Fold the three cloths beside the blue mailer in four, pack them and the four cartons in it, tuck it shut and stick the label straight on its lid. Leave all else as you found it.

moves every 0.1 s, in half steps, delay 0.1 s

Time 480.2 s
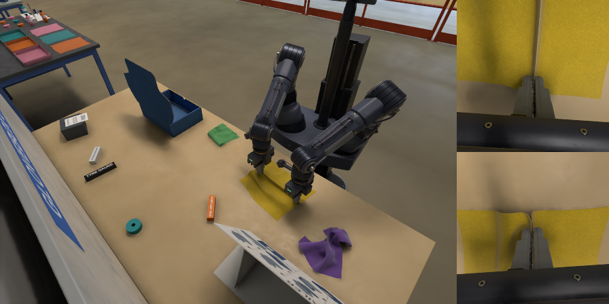C545 R523714432500600500576500564002e555612489 L555714394501600500577499564002e617618421

R502464506 L502462508
R505458509 L504454511498498501500
R506450513 L507450515
R507448515 L508448518
R507448516502498499500 L509446520
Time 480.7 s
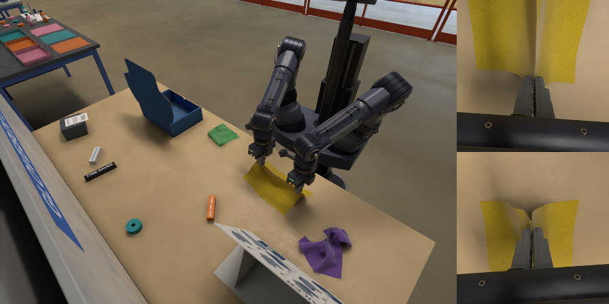C545 R524703434500600500577501564002e556608495 L556702396500600500576500565002e622614425

R509450520 L509450522
R510454524 L510454524
R511460526 L511460526500498500500
R510468524500498500500 L509470529
R509476527 L509478529
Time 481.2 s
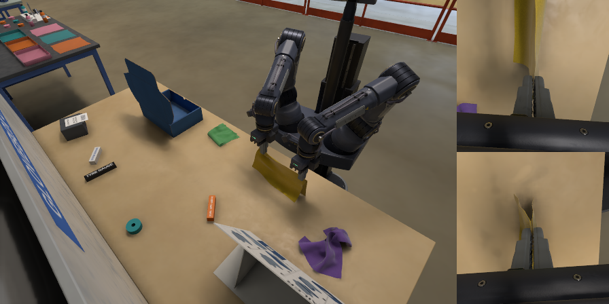C545 R526691439500600500576500565002e557604505 L559690402500600499575500566002e628609430

R507484529 L508486531501498497500
R507490534500498500500 L506490538
R502492539 L504492543500498500500
R500492546500498500500 L503492547
R498492551 L500492552500498500500
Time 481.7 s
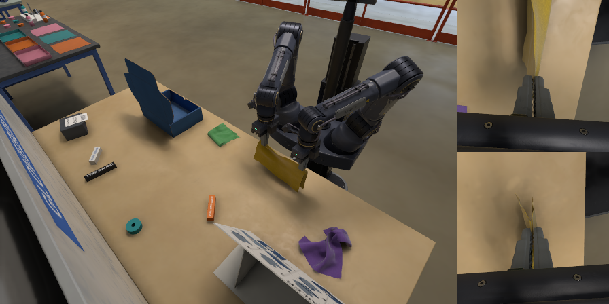C545 R528687448500600500575500566002e557601514 L560687412501600500574499567002e631607435

R498494553500498500500 L500492557
R497494556 L500494559500498500500
R498494558502498499500 L502496556
R502494556 L503496556500498500500
R505496555500498500500 L505496555
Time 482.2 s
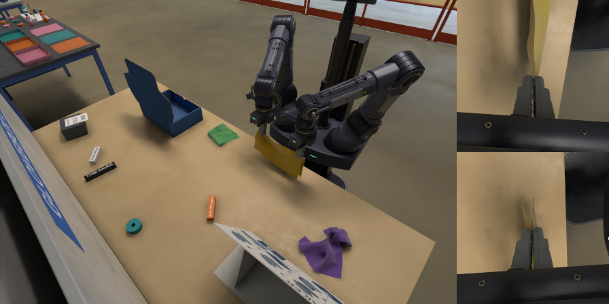C545 R527685463500600500574500568002e552599530 L561686427501600500573500568002e634605439

R507496553500498500500 L509496552500498500500
R512498549 L514498550
R516498543503498501500 L521498546502498499500
R521500539502498499500 L526500540
R526502536502498499500 L528502535502498499500
